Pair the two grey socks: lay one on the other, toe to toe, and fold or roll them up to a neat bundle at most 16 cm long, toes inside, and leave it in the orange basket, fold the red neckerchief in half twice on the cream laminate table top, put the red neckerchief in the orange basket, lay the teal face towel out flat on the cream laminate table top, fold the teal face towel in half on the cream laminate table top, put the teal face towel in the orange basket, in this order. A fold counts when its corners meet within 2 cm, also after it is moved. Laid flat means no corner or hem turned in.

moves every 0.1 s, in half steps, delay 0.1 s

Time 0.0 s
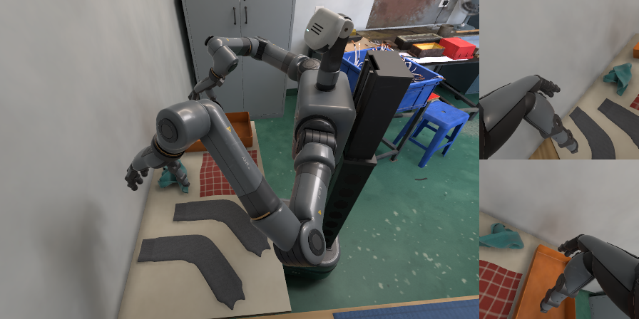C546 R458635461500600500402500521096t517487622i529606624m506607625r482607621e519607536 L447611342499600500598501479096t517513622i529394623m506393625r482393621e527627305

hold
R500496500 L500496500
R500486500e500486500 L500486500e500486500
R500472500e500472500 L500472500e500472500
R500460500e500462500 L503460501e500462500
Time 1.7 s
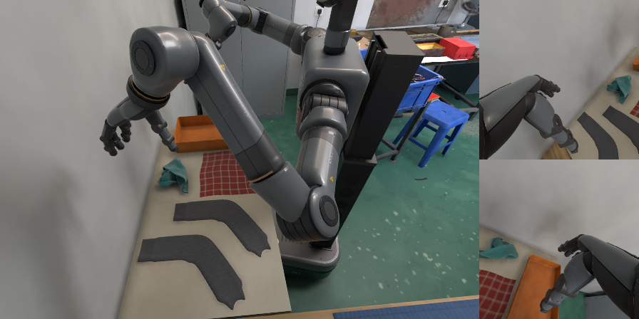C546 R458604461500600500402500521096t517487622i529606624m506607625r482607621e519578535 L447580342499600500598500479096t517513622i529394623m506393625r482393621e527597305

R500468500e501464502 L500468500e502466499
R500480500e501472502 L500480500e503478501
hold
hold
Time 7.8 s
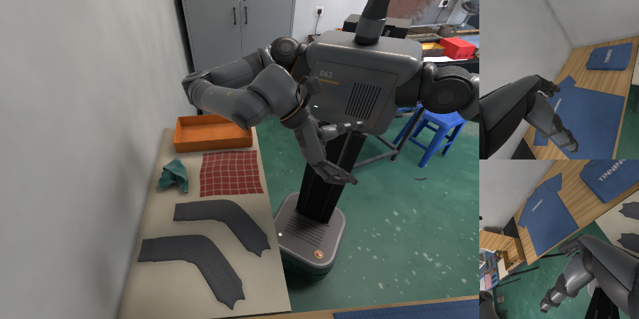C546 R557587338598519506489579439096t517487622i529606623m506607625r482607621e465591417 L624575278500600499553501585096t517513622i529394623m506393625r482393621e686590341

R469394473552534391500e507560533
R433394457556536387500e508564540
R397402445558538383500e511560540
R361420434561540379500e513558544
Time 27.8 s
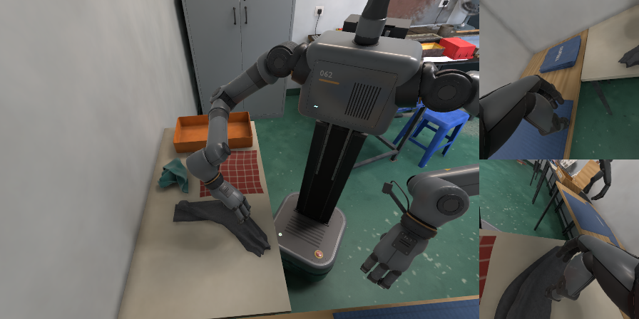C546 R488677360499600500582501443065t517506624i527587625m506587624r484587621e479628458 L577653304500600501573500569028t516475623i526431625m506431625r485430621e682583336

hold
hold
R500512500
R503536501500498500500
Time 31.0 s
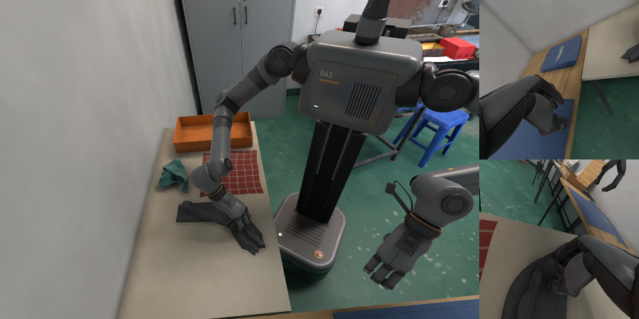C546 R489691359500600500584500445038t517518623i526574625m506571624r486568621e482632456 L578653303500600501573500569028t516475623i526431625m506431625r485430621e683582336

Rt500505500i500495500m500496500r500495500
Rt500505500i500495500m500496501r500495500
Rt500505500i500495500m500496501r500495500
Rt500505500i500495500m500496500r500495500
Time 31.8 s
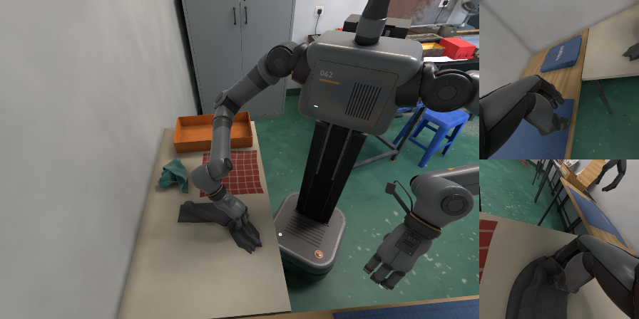C546 R489691359499600500584500445019t517527624i525564625m506561624r487556621e482632456 L578653304500600501573500569028t516475623i526431625m506431625r485430621e683582336

Rt500507500i499494500m500495500r500495500
Rt500507499i499494499r500494500
R497508502t500508499i499494499m500495500
Rt501503499i499494500m500495500
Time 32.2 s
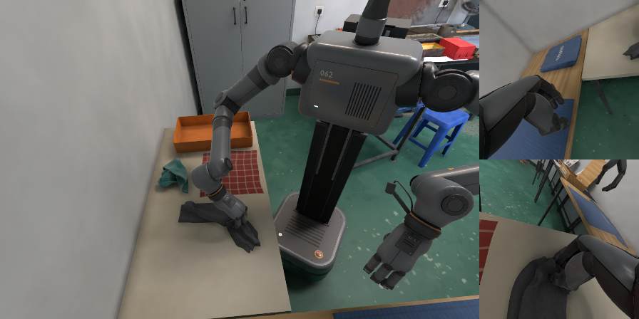C546 R489691359499600500584500445009t516531624i524557625m506556625r487549622e482632456 L578653304500600501573500569028t516475623i526431625m506431625r485430621e683582336

Rm500495500
Ri499493499m500499499
Rt501511498i499494498m500497499
Rt502524493i499487495m500494497
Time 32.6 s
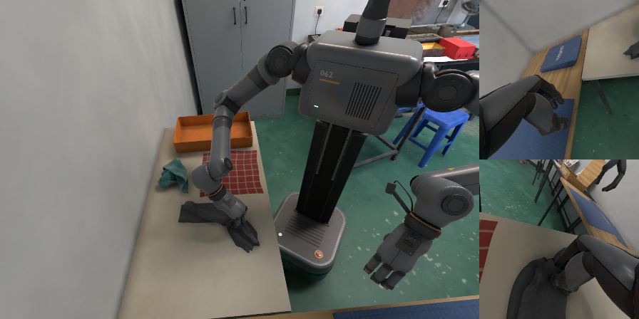C546 R489691359499600500584500445008t516529624i524554626m506553625r487548621e482632456 L578653303500600501573500569028t516475623i526431625m506431625r485430621e683582336

Rt504536486i498481491m500490495
Rt506539482i498479489m500488494
Rt506539482i498479489
Ri498479490
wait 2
Rt506539482i498478490m500487494
R500494500
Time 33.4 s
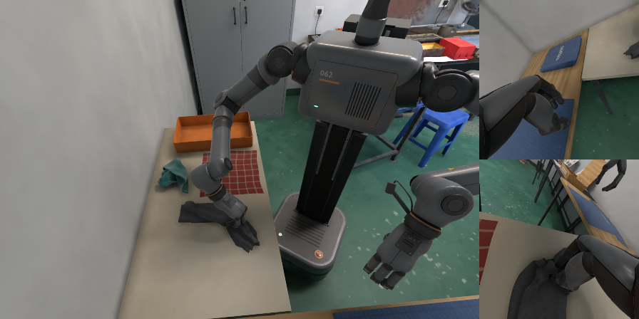C546 R489691359499600500584500445004t515532624i524552625m506553625r487549622e482632456 L578653304500600501573500569028t516475623i526431625m506431625r485430621e683582336

R498482501
R498464501i498478489m500486493
R500446500503500501500t506540482
R499434498504500500500
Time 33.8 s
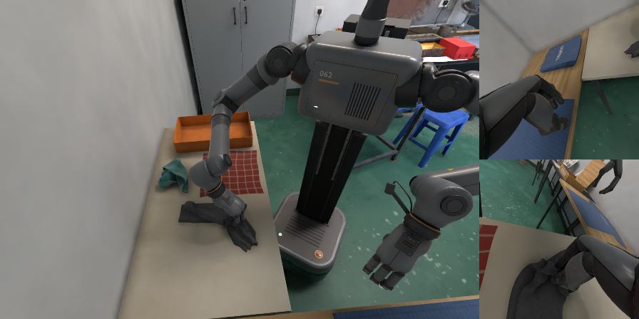C546 R489686360499600500584501445004t515531624i524552625m506553626r487549622e481630457 L578653303500600501573500569028t516475623i526431625m506431625r485430621e683582336

R496430493505500497500
R493422488507500496500
R490410485510500494500
R488402481512500490500
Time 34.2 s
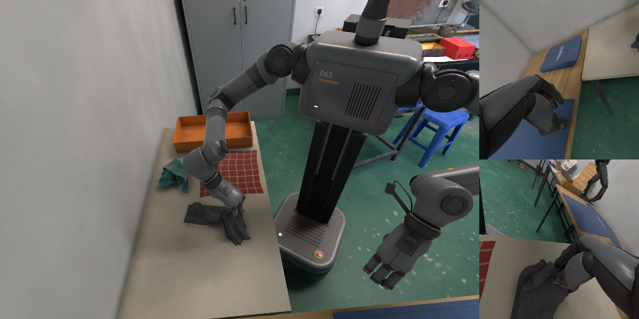C546 R488670358501600505583502445004t515531624i524552625m506553626r487549622e477626455 L578653303500600501573500569028t516475623i526431625m506431625r485430621e683582336

R486396481514500489500
R486394478515500490500
R486396478514500491500
R486396478514502491500
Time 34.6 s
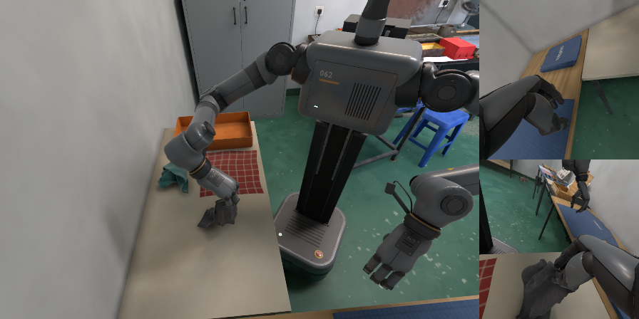C546 R485647354509599515584501445004t515532624i524552625m506553626r487549622e471620445 L578653303500600501573500569028t516475623i526431625m506431625r485430621e683582336

R487396480515502490500
R487400480514500489500e480450446
R488408481512500490500e478434457
R490426485510500494500e479430471
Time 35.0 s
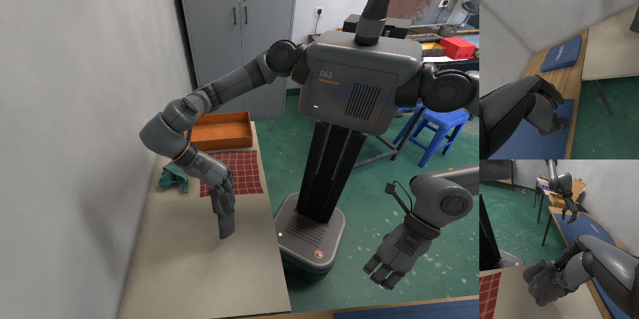C546 R483625350516596525583500445004t515532624i524552625m506553626r487549622e467610433 L578653303500600501573500569028t516475623i526431625m506431625r485430621e683582336

R492448491507500496500e486448481
R495470496
R499488498502500499500
R500498500
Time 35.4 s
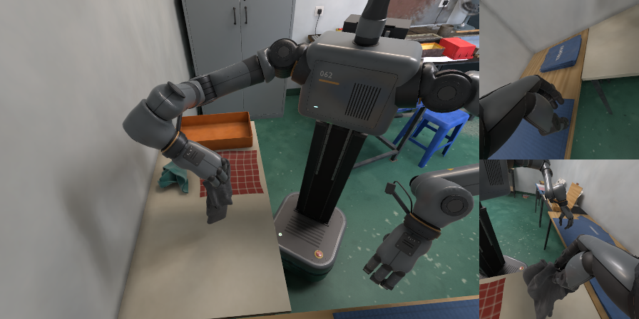C546 R482615348518594529583501445004t515532624i524552625m506553626r487549622e463600428 L578653303500600501573500569028t516475623i526431625m506431625r485430621e683582336

hold
hold
hold
hold
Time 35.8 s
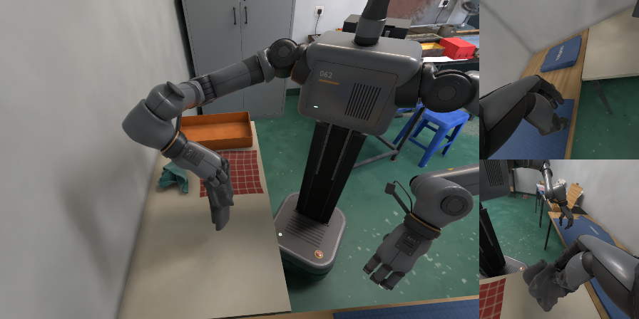C546 R482615348519594529583501445004t515532624i524552625m506553626r487549622e463599428 L578653303500600501573500569028t516475623i526431625m506431625r485430621e683582336

hold
hold
hold
hold
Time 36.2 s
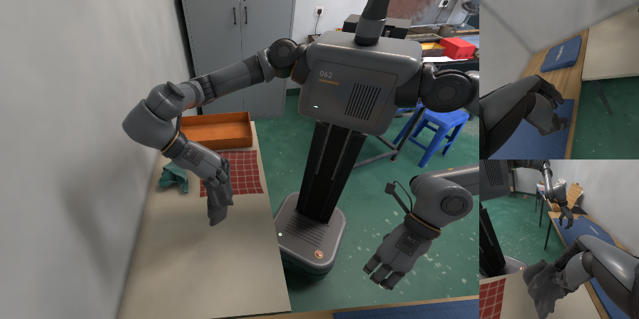C546 R482615348519594529583501445004t515532624i524552625m506553626r487549622e463599428 L578653303500600501573500569028t516475623i526431625m506431625r485430621e683582336

hold
hold
hold
hold
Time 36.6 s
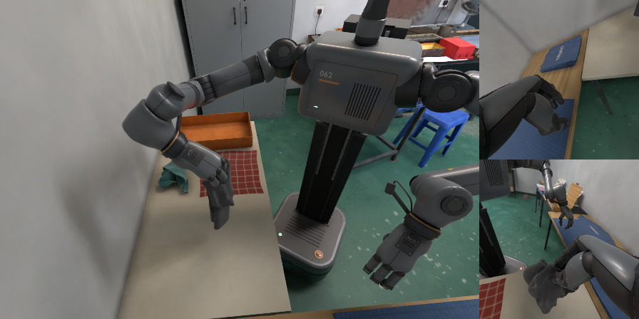C546 R482615348519594529583501445004t515532624i524552625m506553626r487549622e463600428 L578653303500600501573500569028t516475623i526431625m506431625r485430621e683582336

hold
hold
hold
hold
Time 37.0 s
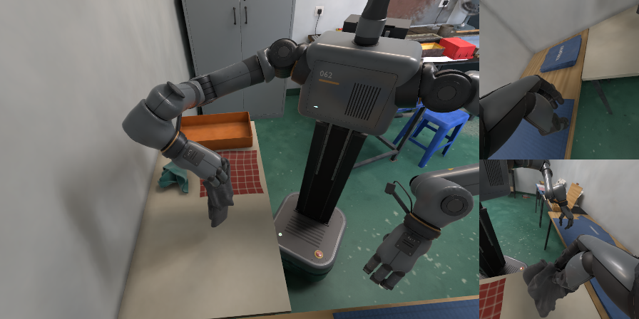C546 R482615348519594529583501445004t515532624i524552625m506553626r487549622e463600428 L578653303500600501573500569028t516475623i526431625m506431625r485430621e683582336

B500500495
B500500486
B500500475
B500500465
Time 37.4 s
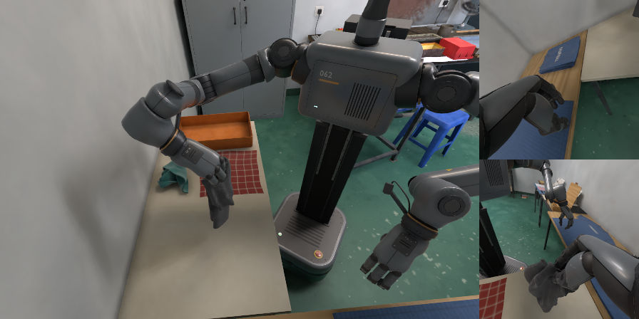C546 R481615350519594529583501444004t515532624i524552625m506553626r487549622e463600430 L576653303500600501574500568028t516475623i526431625m506431625r485430621e681582335

R497500502 L497500502 B500500456
R498500504 B500500448
B500500441
L498498501 B500500434
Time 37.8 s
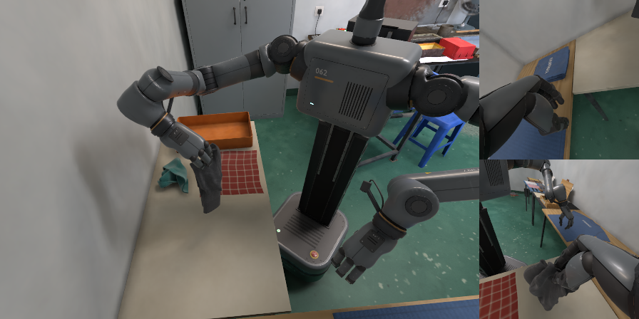C546 R470615367523594526574501432004t514532624i524551625m506554626r487549622e464599445 L558653307500600501583500556028t516475623i526431625m506431625r485430621e669583324

B500500428
B500500424
R499500503 B500500421
Ri498478490 B500500418
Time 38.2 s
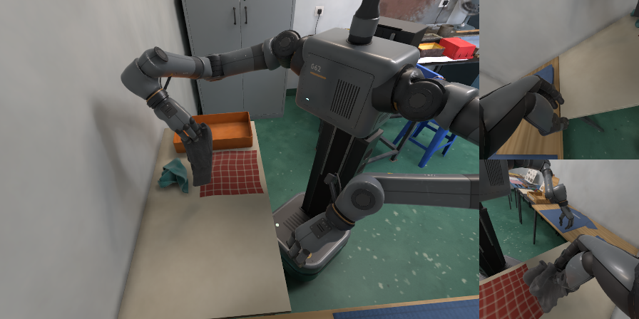C546 R459615394528594521557501418004t513532624i524551625m506554626r487550622e470600471 L532653317500600501593500538028t516475623i526431625m506431625r485430621e645583310

R501498502 B500500417
B500500417
Rt509541481i498478489m500485492 L500500500 B500500419
B500500421
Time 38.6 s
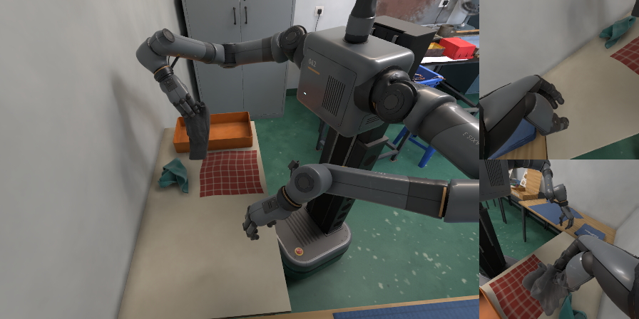C546 R455615428532594513536501407004t512531624i524550625m506554626r487550622e484599499 L506653335500600501599500514028t516475623i526431625m506431625r485430621e615583301

L500500500498500501500 B500500426
B500500431
Rr501492496 B500500437
Rm500484492 B500500444
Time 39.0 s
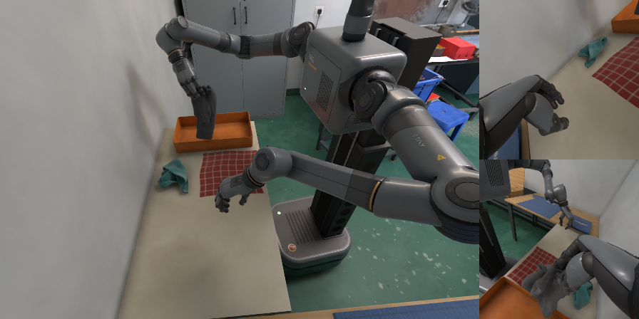C546 R457615457534594506515501401004t511532624i524550625m506554626r487550623e502599521 L488653355500600500600500492028t516475623i526431625m506431625r485430621e585583299

R501500497t510541482 L502500499 B500500452
B500500461
L502500496 B500500471
R499498498 B500500480
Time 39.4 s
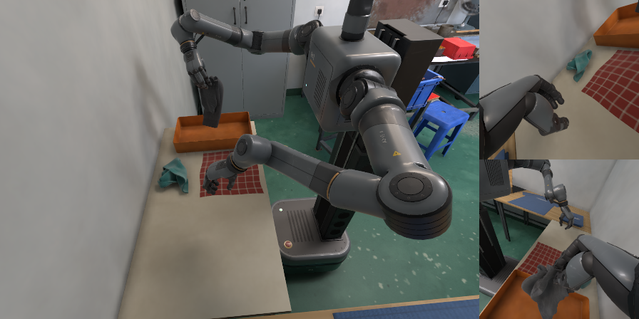C546 R462615474535594501502501400004t511532624i524550625m506555627r487548621e517600534 L479653369500600500598500480028t516475623i526431625m506431625r485430621e566583301

B500500490
R500500496
hold
hold
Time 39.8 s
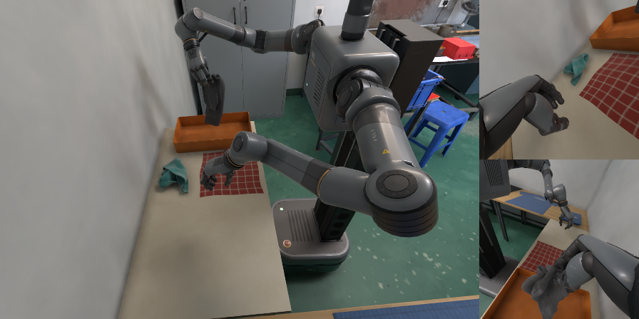C546 R463615478535594500498501400004t511532624i524550625m506555627r487547621e521600536 L477653373500600500597500476028t516475623i526431625m506431625r485430621e561583302

hold
hold
hold
hold
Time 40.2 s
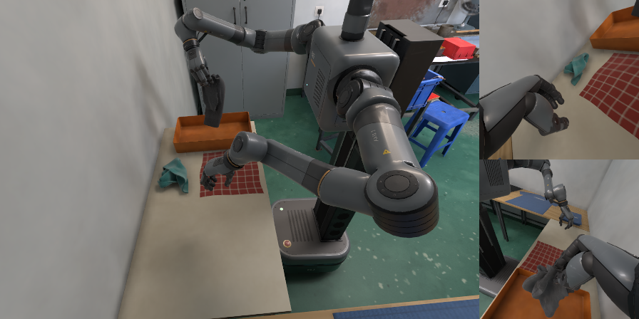C546 R463615478535594500499501400004t511532624i524550625m506555627r487547621e520600536 L477653373500600500597500476028t516475623i526431625m506431625r485430621e561583302

hold
hold
hold
R513508494499502498500
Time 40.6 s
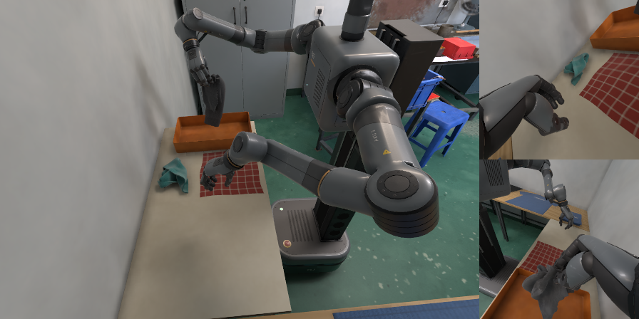C546 R463615478535594500499501400004t511532624i524550625m506555627r487547621e520600536 L477653373500600500597500476028t516475623i526431625m506431625r485430621e561583302

R530518488498504497500
R551530480495506496500
R567538474494508494500
R576544471493510493500
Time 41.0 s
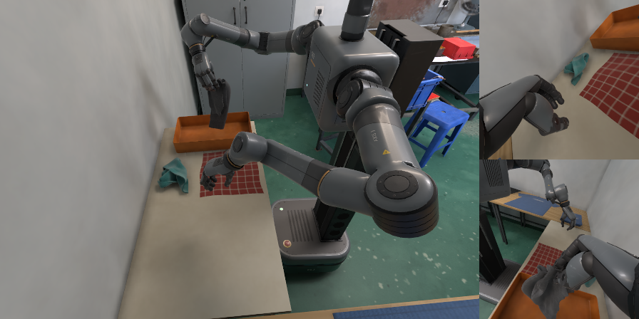C546 R471620474537593497495499400004t511532624i524550625m506555627r487547621e525602539 L477653373500600500597500476028t516475623i526431625m506431625r485430621e561583302

R576546474493508493500
R560550490496506493500
R541554512497504495500
R522556531
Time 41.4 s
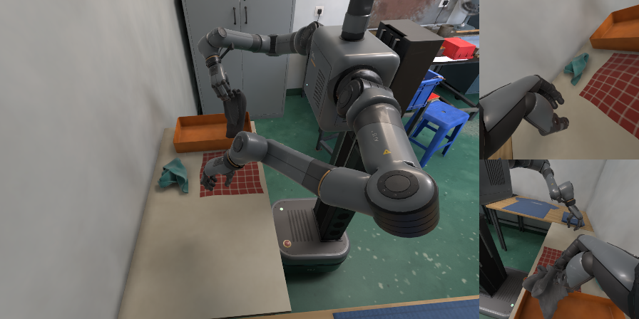C546 R484629470540591492490496401004t511532624i524550625m506555627r487547621e537608545 L477653373500600500597500476028t516475623i526431625m506431625r485430621e561583302

R510556546499502498500
R505554549
R505554549
R507554548
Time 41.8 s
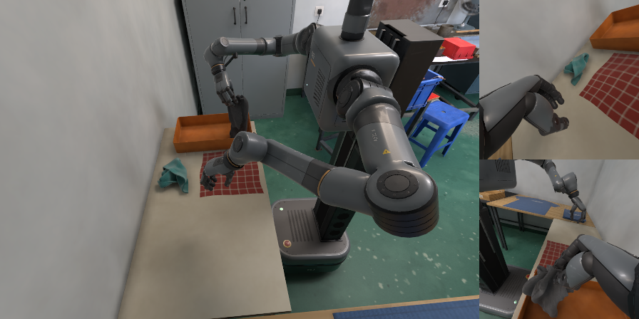C546 R488643480542590490488495401004t511532624i524550625m506555627r487547621e546610548 L477653373500600500597500476028t516475623i526431625m506431625r485430621e561583302

R507554548
R505554549
R505554549
R505554546
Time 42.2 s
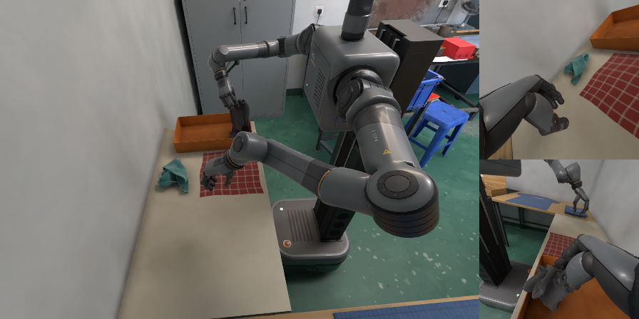C546 R489654491542590490488495401004t511532624i524550625m506555627r487547621e551611549 L477653373500600500597500476028t516475623i526431625m506431625r485430621e561583302

R506554539503498501500e511500502
R505546518510498501500e501498502
R501534497517500501500e494500499
R497524481520500502500e490506495
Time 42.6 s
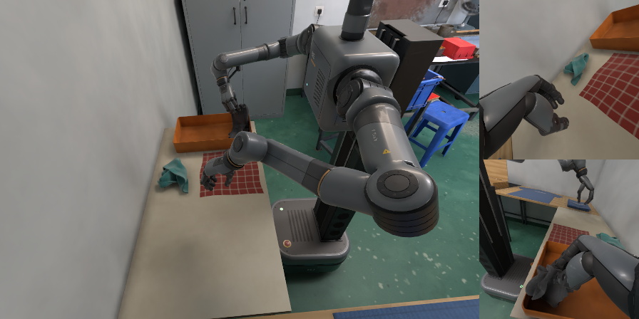C546 R490664497541591493489497401004t511532624i524550625m506555627r487547621e553612549 L477653373500600500597500476028t516475623i526431625m506431625r485430621e561583302

R497518473519500504500
R497516469519500504500
R497518469518500503500
R498518471517498504500
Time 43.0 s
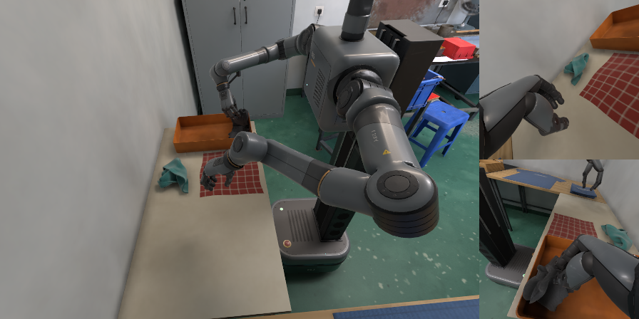C546 R489669493540591506489512401004t511532624i524549625m506555627r487547621e551613548 L477653373500600500597500476028t516475623i526431625m506431625r485430621e561583302

R498520471517498504500
R497522469515500505500
R498526466515500505500r500496498
R496528464516498507500
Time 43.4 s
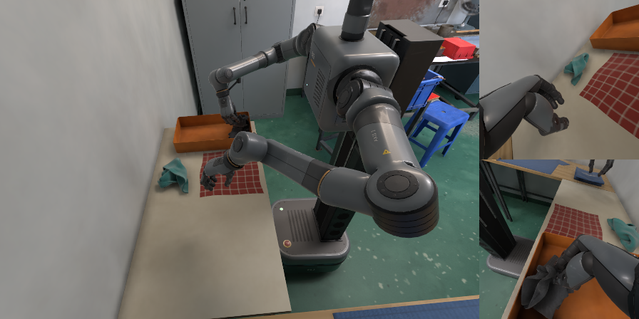C546 R488674486537591519489524404004t511531624i524549624m506554627r487547621e547616545 L477653373500600500597500476028t516475623i526431625m506431625r485430621e561583302

R496528464516498507500
R497524469513498506500
R498520475509498504500
R500512486
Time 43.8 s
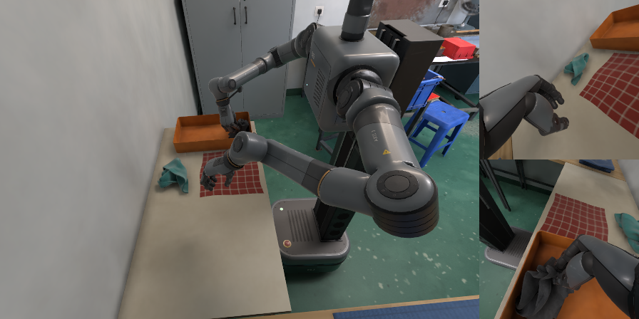C546 R488679480534590528489534406003t511531624i524549624m506554627r487547621e542619541 L477653373500600500597500476028t516475623i526431625m506431625r485430621e561583302

R501504497503500501500
R500500500501500502500
hold
hold
